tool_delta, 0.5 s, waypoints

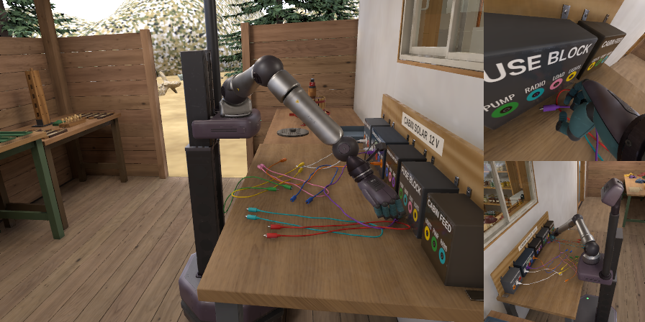R 412 489 893, 31 94 12, 37 0 -93, 7, tips 17 31 106, 18 63 108, 7 43 74, -10 40 66, -21 39 59. Base. Camera 1309, -2 32 95, 100 5 0

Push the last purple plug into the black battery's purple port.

R491513506511500468499t501500500i500499500m500500500r500500500l500500500 B501500500
